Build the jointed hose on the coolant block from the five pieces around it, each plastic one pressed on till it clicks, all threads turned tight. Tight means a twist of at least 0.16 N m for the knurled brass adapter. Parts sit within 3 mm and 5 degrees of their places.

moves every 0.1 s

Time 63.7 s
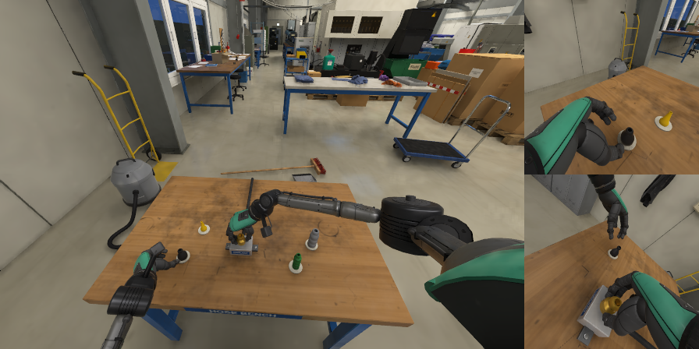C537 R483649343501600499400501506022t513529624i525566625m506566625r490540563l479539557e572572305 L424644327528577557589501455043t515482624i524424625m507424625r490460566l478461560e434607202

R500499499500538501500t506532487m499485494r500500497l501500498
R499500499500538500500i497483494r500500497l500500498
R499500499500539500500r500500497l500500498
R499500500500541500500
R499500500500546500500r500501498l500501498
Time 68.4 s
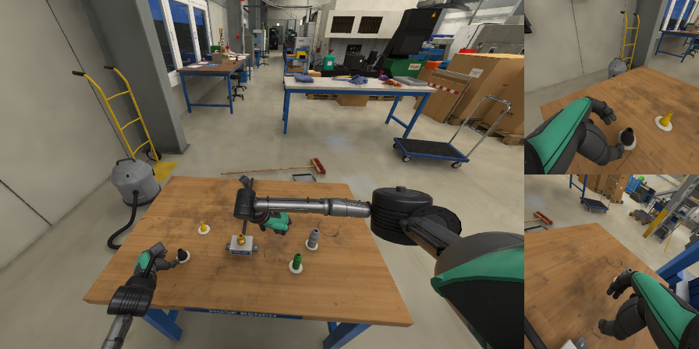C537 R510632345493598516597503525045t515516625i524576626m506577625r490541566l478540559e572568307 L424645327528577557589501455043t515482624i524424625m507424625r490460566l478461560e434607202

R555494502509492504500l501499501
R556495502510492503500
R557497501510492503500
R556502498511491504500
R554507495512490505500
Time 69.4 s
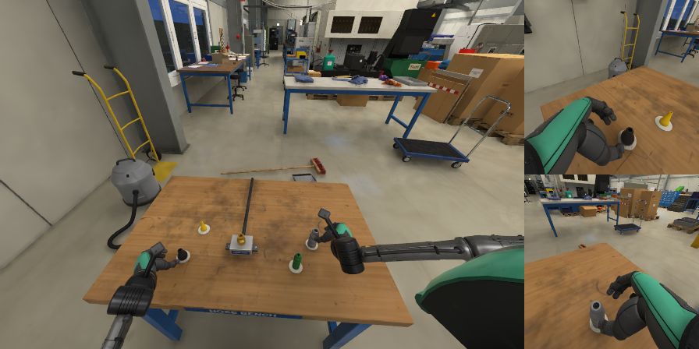C537 R555640341468583545582501557045t515516625i524576626m506577625r490541567l479539560e614552279 L424644327528577557589501455043t515482624i524424625m507424625r490460566l478461560e434607202

R499508496
hold
hold
hold
R497506504501500500500
R494514507
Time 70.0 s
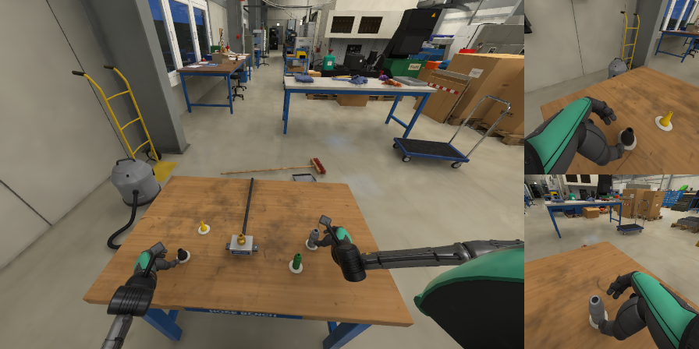C537 R555643341467582546581500558045t515516625i524576626m506577625r490541567l479539560e613554279 L424644327528577557589501455043t515482624i524424625m507424625r490460566l478461560e434607202

R492520509501500500500
R491521510e486515513
R492518510
R494513508
R497507503
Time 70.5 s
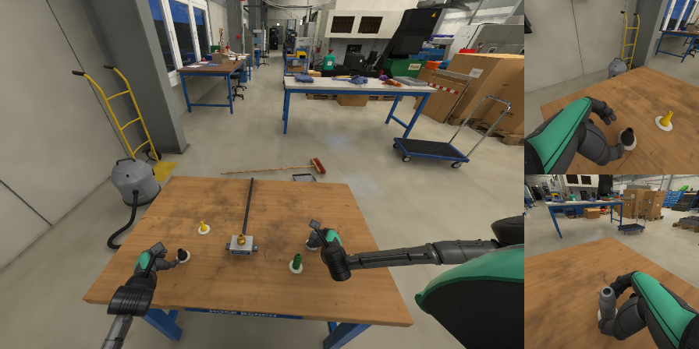C538 R551652345466582547581500558045t515516625i524576626m506577625r490541567l479539560e607561284 L424645326528577557589501455043t515482624i524424625m507424625r490460566l478461560e434607202

hold
hold
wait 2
Rt500506500i500494500m500495500
hold
Rt500506500i500494500m500495500
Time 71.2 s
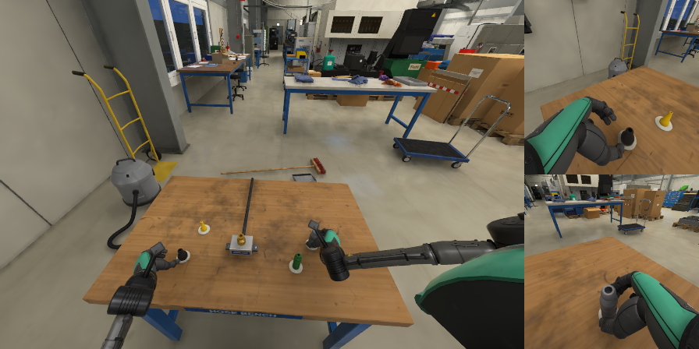C537 R551653346467582547581500558037t515520625i524572626m506573625r490541567l479539560e607562285 L424645327528577557589501455043t515482624i524424625m507424625r490460566l478461560e434607202

Rt500505500i500494500m500495500
Rt500505500i500494500m500495500
Rt500505500i500494500m500495500
Rt500500499i500499500m500497500
Rt500508498i499496499m500497499r500500499l500500499
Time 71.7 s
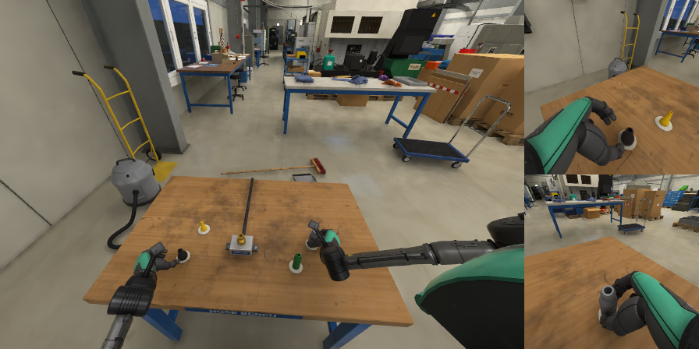C537 R551653346467582547581500558028t515524625i524566626m506568626r490541567l479539560e607562285 L424645327528577557589501455043t515482624i524424625m507424625r490460566l478461560e434607202

Rt501514497i499493498m500495498r500500497l500500497
Rt501519495i499491497m500493497
R500495500r500500497l501500497
R500485500i498491497m499492497r500500497
R493477501500498500500t502517496r500500497l501501498
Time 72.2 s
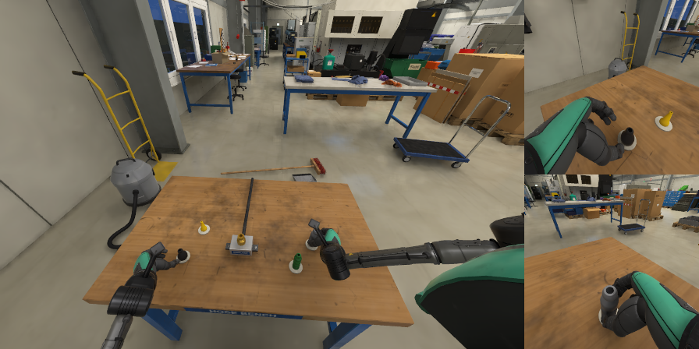C538 R551650346466582547581500558026t515526624i524566626m506567625r490540562l479539556e608560284 L424645326528577557589501455043t515482624i524424625m507424625r490460566l478461560e434607202

R482474502500495500500r500500497l500500498
R468477503500492500500
R457481504500488500500r500500497l500500498
R450486504500486500500
R449486504500486500500e483508516
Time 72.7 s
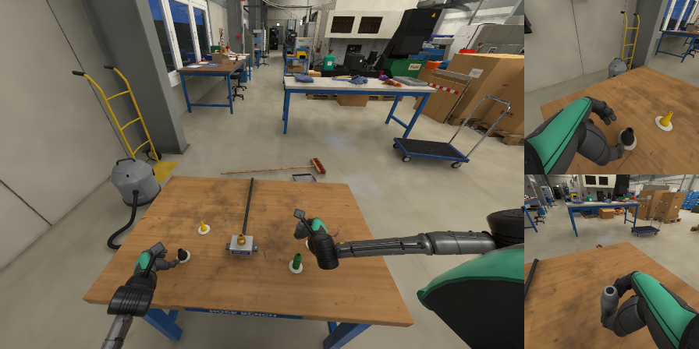C537 R534640347460582541571500571026t515526624i524566625m506567625r490540558l479540553e606561287 L424645327528577557589501455043t515482624i524424625m507424625r490460566l478461560e434607202

R449487504500486500500r500501498l500501499e482507517
R449486504500485500500e481506517
R449487504500485500500e479506517
R449486505500486500500r499501499l500501499
R451487504500486500500
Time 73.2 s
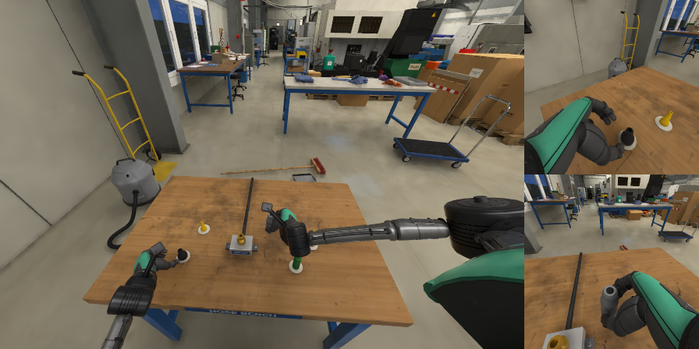C537 R507633349451582529551500586026t515526624i524566625m506567625r490541557l478541552e595564296 L424644327528577557589501455043t515482624i524424625m507424625r490460566l478461560e434607202

R454488504500487500500
R462489503500489501500
R472492502500492500500e485499510
R483495501500495500500
hold
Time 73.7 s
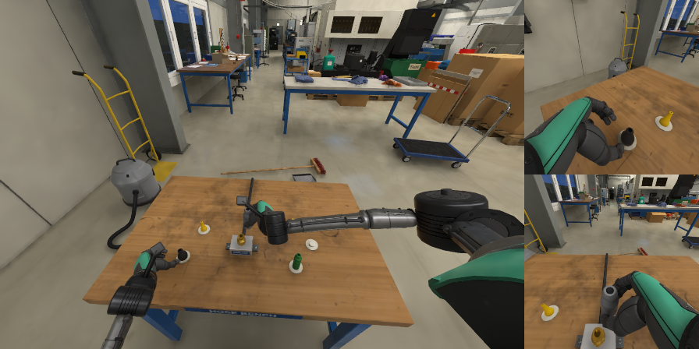C537 R489629350447582520535500594026t515526624i524566625m506567625r490542556l478541551e586565302 L424645327528577557589501455043t515482624i524424625m507424625r490460566l478461560e434607202

R499499500
R500499500
hold
R496501496 L501503503
R490503488500500499500 L504509509e500502509
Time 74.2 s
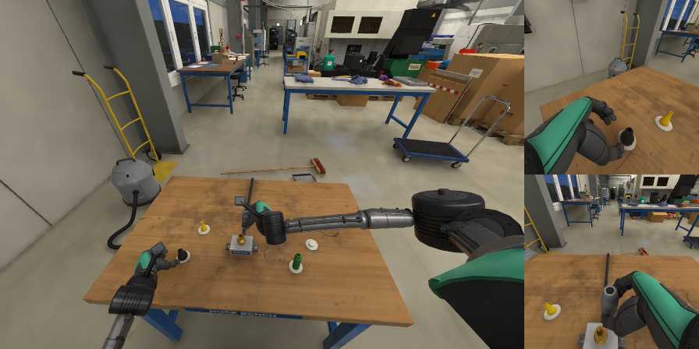C537 R488629350447582520535500594026t515526624i524566625m506567625r490542556l478541551e585566302 L425646327528577557589501455043t515482624i524424625m507424625r490460566l478461560e434607202

R486506482500500498500 L506515514e496501514
R487510482499500498500 L507519517e492501518
R490512488 L506519516e493500518
R495513495500500499500 L506516512e495500514
R499510499 L504509507e497499509
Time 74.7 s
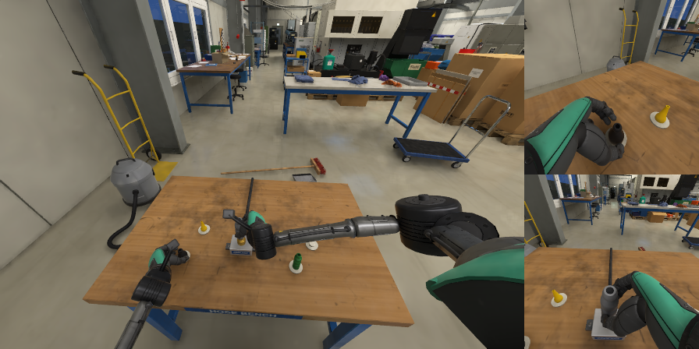C538 R483633343449584519535500594026t515526624i524566625m506567625r490542556l478541551e580570303 L428654334528577557589500455043t515482624i524424625m507424625r490460566l478461560e432608210

R500510499 L502503503
R500507499
L500500500
hold
hold
hold
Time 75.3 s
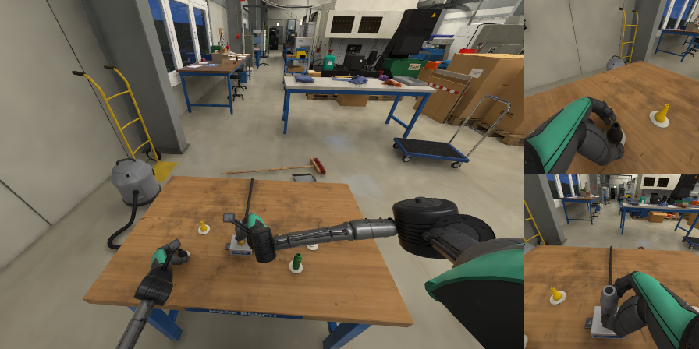C537 R483636343449584519535500594026t515526624i524566625m506567625r490542556l478541551e579571302 L428655335528577557589501455043t515482624i524424625m507424625r490460566l478461560e432608211

R500504500t503526492i498486496m500488495r500501500
R500508500t504533488i498483495m500485494
R500510500t504533487i498482494m500484493
R500512500m500485494
R500515500
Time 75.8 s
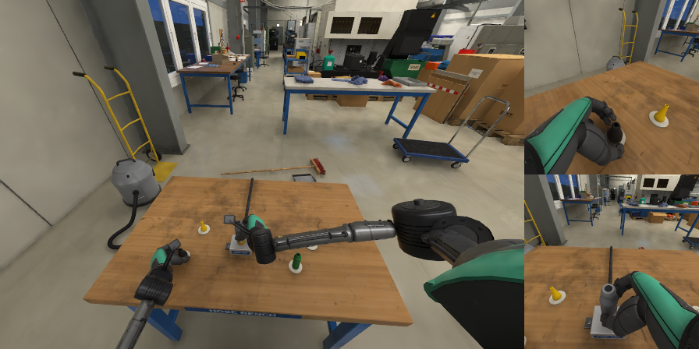C537 R482638344448583520535499594024t517526624i525565626m507566624r490543556l478541551e579572303 L428655336528577557589501455043t515482624i524424625m507424625r490460566l478461560e431608212

R500517500
R500517500
hold
hold
hold
R499508500e497499502 L499501502t500495500i500504500m500505500
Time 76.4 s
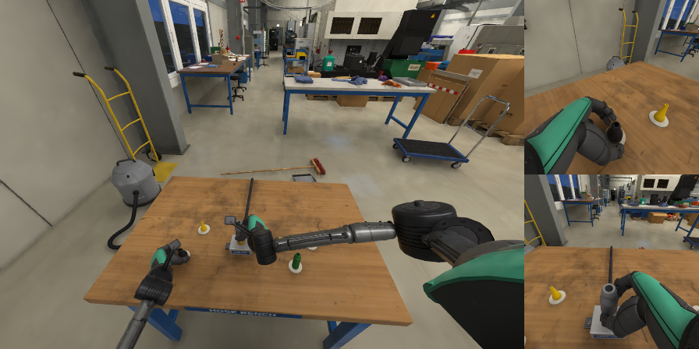C537 R482639344448583520534499594024t517526624i525565625m507566624r490543556l478541551e579573303 L428655336528577557589501455043t515482624i524424625m507424625r490460566l478461560e431608213

R499502500
R499498500 Lt500495500i500504500m500505500
R499496500 Lt500496500i500504500m500505500
R499496500 Lt500496500i500504500m500505500
Lt500496500i500504500m500505500
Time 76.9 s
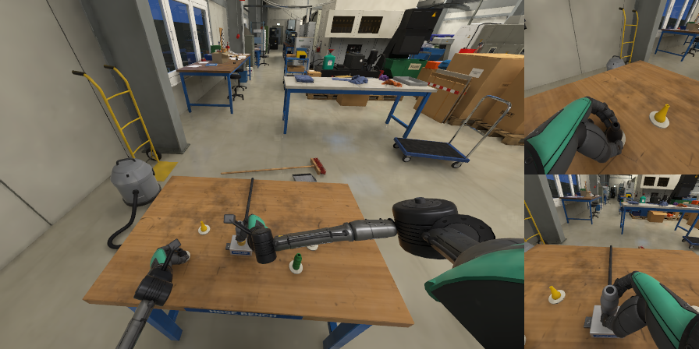C538 R483638343449584519535500594025t516526624i524565625m507566625r490543556l478541551e579571302 L428655335528577556589500455030t515476625i524431625m507432625r490460566l478461560e432608211

Lt500501500i500504500m499500500
Li500504500
Rt503525492i498487496m499488496 Li500504500
R500498500t501509498i499496499m500496499 Li500504500
R500500500t500499500i500501500m500501500 Li500502500
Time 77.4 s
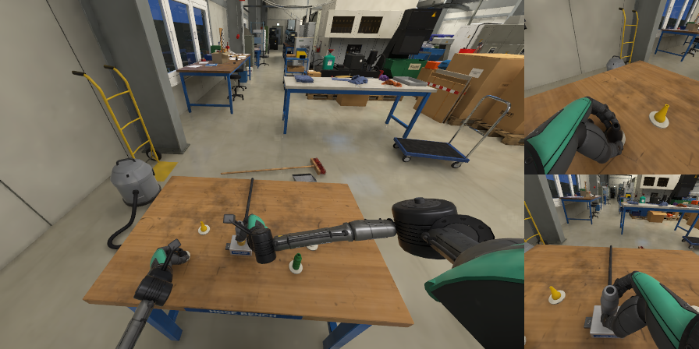C538 R483638343449584519535500594025t515526624i524565626m506567625r490543556l478541551e579572302 L428655335528577557589501455029t515477625i524436625m506432626r490460566l478461560e432608211

Rt500499500i500501500 Lt500493499m500503499r500500499l501500499
Rt500499500i500502500m500502500 L500498500t501490498i499502499m500504499r500500497l501500497
Rt501499500i500502500m500502500 L500489500
R501499499t501495500i500506500m500506500r500499501l500499501 L502478501500501500500t501491498i499504498m500504498r500500497l501500497
R506491498t500492500i500509500m500509500r500499504l501498503 L511470503500503500500t500490498i499505498m500505498r500500497l501500497
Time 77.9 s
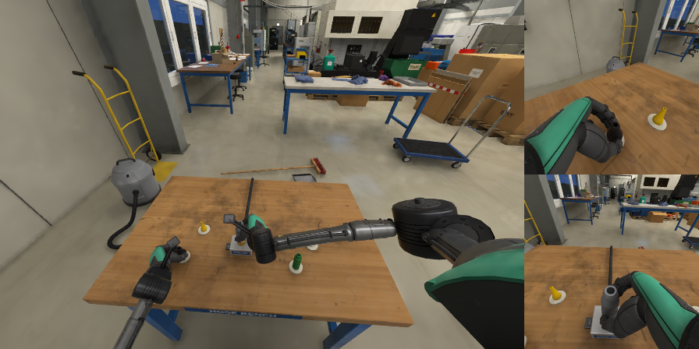C537 R483637343449584519535500594033t516522624i524569626m506571625r490542556l478541551e579572302 L429651335529577556589501454026t515475624i524436625m506433625r490460563l479461557e431608211

R512481496t499494500m500506500l501498505 L523466507500506500500r500500497
R520474497r500499507 L534464511500509500500r500500497l500500498e497500511
R527473499500501500500 L541464514500511500500r500500497l500500498e498500516
R536475507500504501500t500501500r500499504l500500502 L544466515500512500500t501489497i500505499l500499498e500500520
R544477515500506501500r500500502 L545466515500512500500t501487497i499506499m500506498r500499498l500499498e501499523
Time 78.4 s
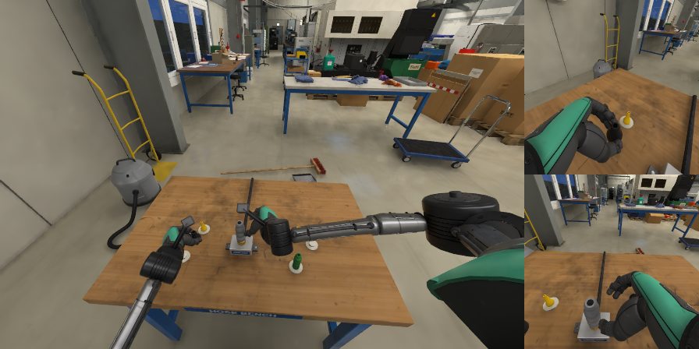C537 R494625343449583521537500593045t515516624i524576626m506577625r490540565l479539557e591564300 L446633340537578551581501441025t515475624i524436625m506433625r490460559l479461553e431607217

R548479520500506501500l500500502 L545466515500512500500t501486497e493495527
R549481521500506501500r500500501 L544466515501512500500i499507498m500507498r500499499l500499499e493493530
R550482522501507501500l501500502 L541467514500511499500t501485497r499499499e492491532
R550483522501508501500 L539470512500511499500t501486496l500499499e493490532
R550487523501510502500l500500501 L530476510500509500500t501485496r500499499l500499499e490489528
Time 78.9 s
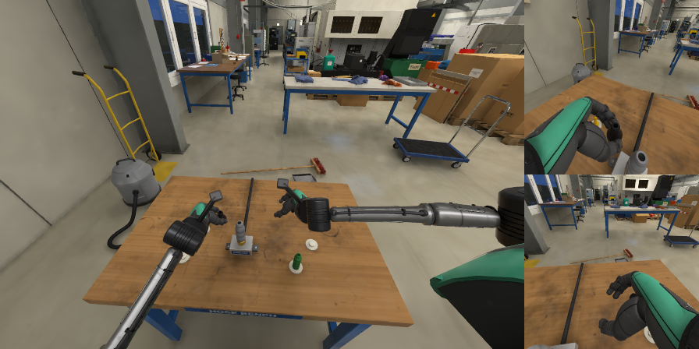C537 R520616354450582528548499588045t515517624i524577626m506577625r490540566l479539559e607552289 L468616347546577543568501426024t515474624i524437625m506433625r490459557l478459551e428604233

R549493524501512502500 L521484507500506500500e490490521
R543504523501514502500 L510492504e493494512
R533512521502515503500 Lr499498499
R521516515502513502500 L500500500
R511513509501510501500
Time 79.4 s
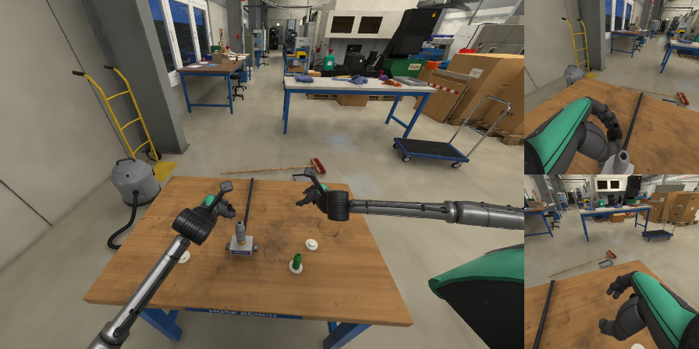C537 R539618365455579541567500574045t515517624i524577626m506577625r490540566l478539560e611549285 L474612349548578541564501423024t515474624i524437625m506433625r490457556l478458551e425601239

R504508504
R500503501500502500500
hold
hold
hold
hold
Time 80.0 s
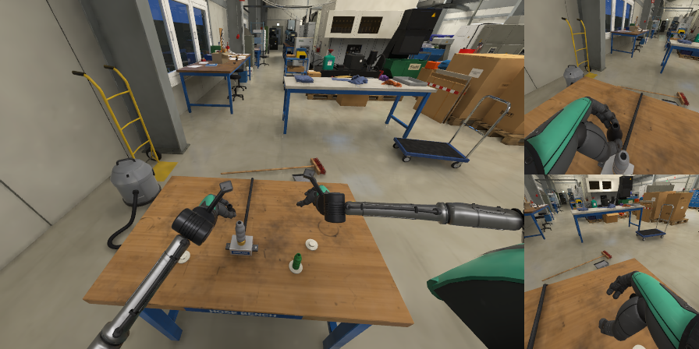C537 R541620366456579543570500571045t515517624i524577626m506577625r490540566l478539560e610550286 L474612349548578541564501423024t515474624i524437625m506433625r489457556l478458551e425601238

L509501495
L517504490499500499500
L520508488
L515512490499500499500e501502497
L509512494e496500499
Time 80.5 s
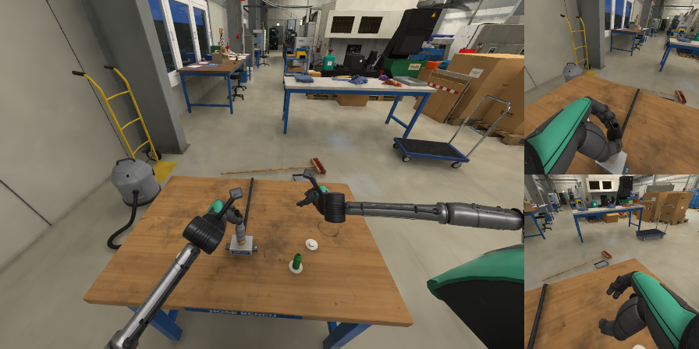C537 R540620366456579543570500571045t515517624i524577626m506577625r490540566l478539560e610550286 L481615344549577540564499423024t515474624i524437625m506433625r489457556l478458551e428603237

L502511499e497499499
L500510500
L500509500
L500506500
L500502500
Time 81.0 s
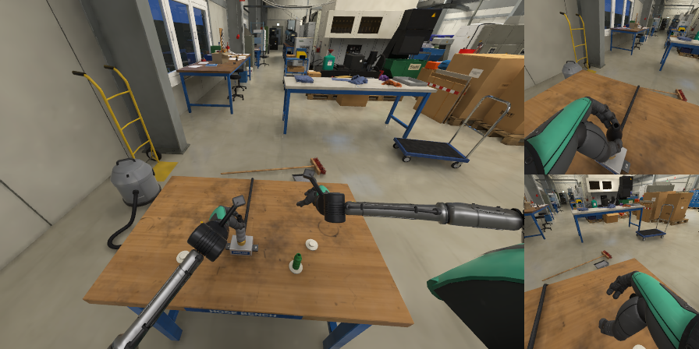C537 R540620366456579543570500571045t515517624i524577626m506577625r490540566l478539560e610551286 L482620344549577540564499423024t515474624i524437625m506433625r489457556l478458551e427603236

hold
hold
L500504500t502479494i498510497m500510496
L500507500t502478493m500511496
L501509500t502476492i498512496m500513495
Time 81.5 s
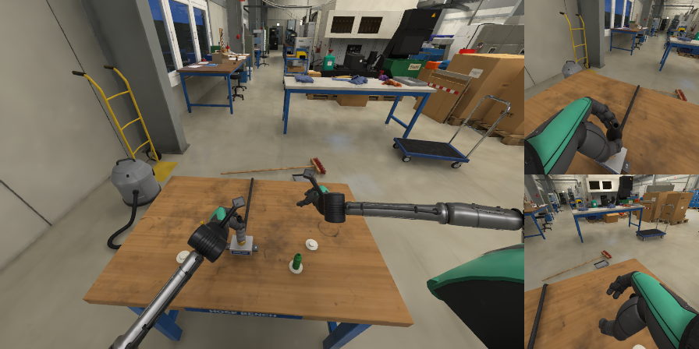C537 R540620366456579543570500571045t515517624i524577626m506577625r490540566l478539560e610551286 L482621344550577540563499423024t516474624i524437625m506434625r489457556l478458551e427603235

L500512500m500512496
L501515500
L501518500
L501518500
hold
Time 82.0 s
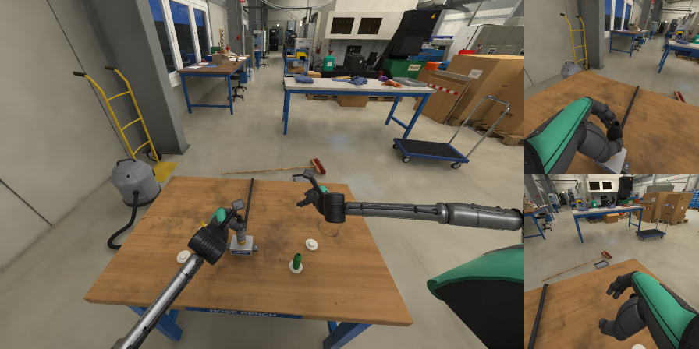C537 R540620367456579543570500571045t515517624i524577626m506577625r490540566l478539560e610551287 L482622345550576542563501423024t518474624i524437625m507434624r489457556l478458551e428603235

L501516500497500501500
L501516500
Lt499473491i497513496m499512496
L501519500t499471490i497514496m499513496
L501521500t499470489i497515495m499514495
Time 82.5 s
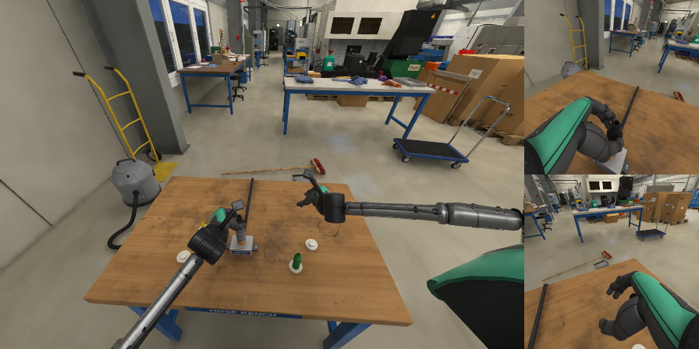C537 R540620367456579543570500571045t515517624i524577626m506577625r490540566l478539560e610551287 L481622345550576542563501422024t519474624i524436625m506434624r489457556l478458551e427603235

L501521500
hold
hold
L502512500
L502504500
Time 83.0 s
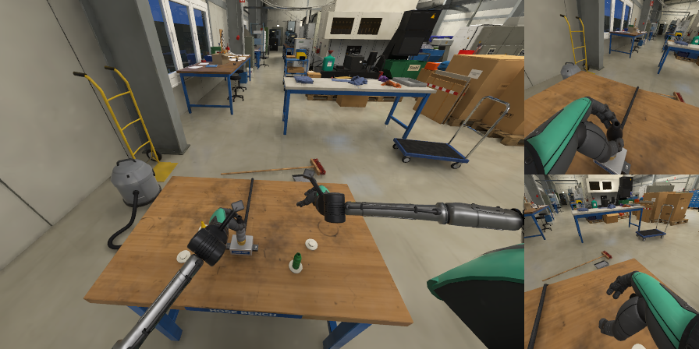C537 R540620367456579543570500571045t515517624i524577626m506577625r490540566l478539560e610551287 L481622345550576542563501422024t518474624i524437625m506434624r489457556l478458551e427603235

L501499501
L501497501
L501497500
hold
hold
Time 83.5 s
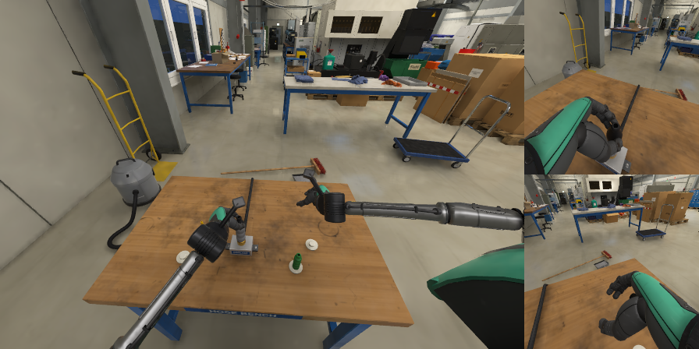C537 R540620366456579543570500571045t515517624i524577626m506577625r490540566l478539560e610550286 L482621344549578539563499423022t516473624i523438625m506434625r489457556l478458551e428603235

hold
L501500500t502478493i499510497m500511496
L501501500t501492498i500503499m500504499
Lt500501500i500499500m500499500
Lt500501500i499499500m500499500
Lt500501500i499498500m500498500
L499499499t500502500i500498500m500498500
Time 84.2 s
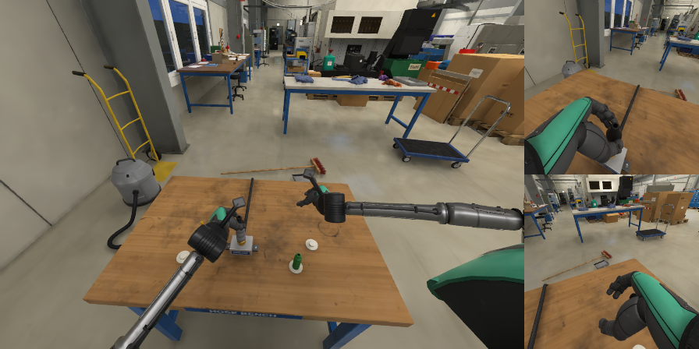C537 R540620366456579543570500571045t515517624i524577626m506577625r490540566l478539560e610550286 L482621344549577540563499423028t516475624i523435625m506431625r489457556l478458551e428603235

L494492495t500506500i500493500m500495500r500501501l500501501e491498499
L488483491t499508500i500490500m500491500
L482476490t499505500m501494500r500502506l501502505
L477475492500499500500m501498500r500501504l501501504
L469482501501495499500r500502507l501501506
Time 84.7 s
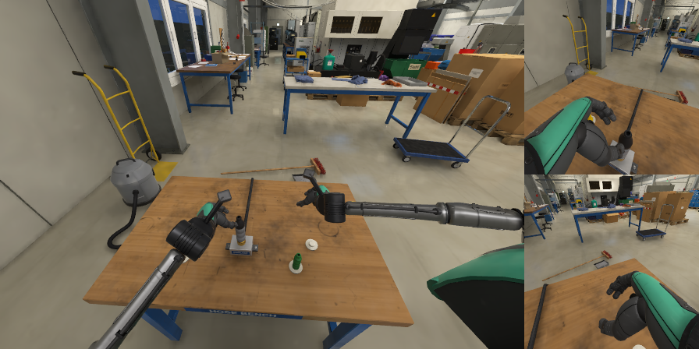C537 R540620366456579543570500571045t515517624i524577626m506577625r490540566l478539560e610550286 L473611341549577541564499423043t515482624i523425625m507424625r490459561l478460555e422602233

L462493510502492499500r500501505
L459512515502492499500r500501503l500501503
L461528515502492499500r500500502e491499491
L463538514502492498500e494500491
L465540514502492499500l501500501e499502493
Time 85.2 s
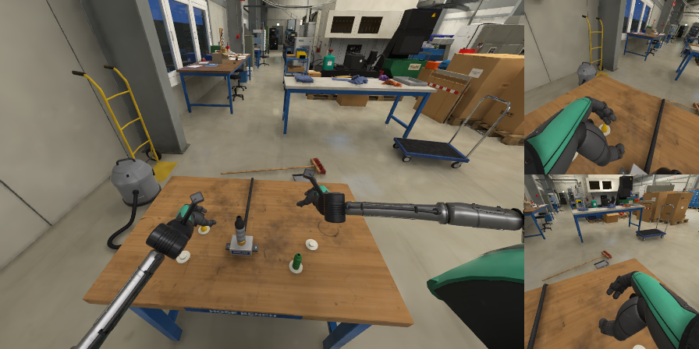C537 R540620366456579543570500571045t515517624i524577626m506577625r490540566l478539560e610550286 L454621348545574550574500433043t515482624i523425625m507424625r490460566l478461559e418601230

L466542513502492499500e502502495
L468542513502492499500
L470539512502493499500
L473536510502494499500
L479528508502495500500
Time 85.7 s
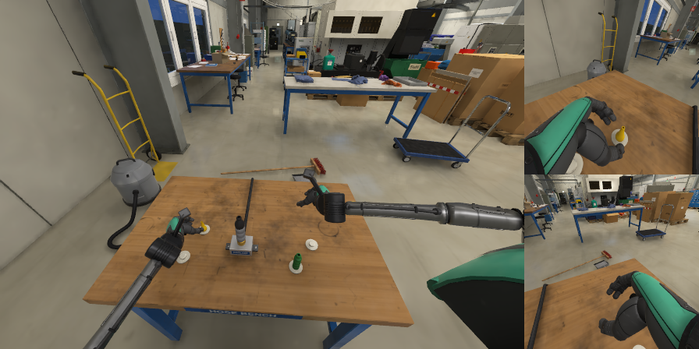C537 R540620366457579543570500571045t515517624i524577626m506577625r490540566l478539560e610550286 L438641355540572557582500442043t515482624i523425625m507424625r490460566l479461560e420602230

L486520505501496500500
L493509503
L498503501
hold
hold
R499500500
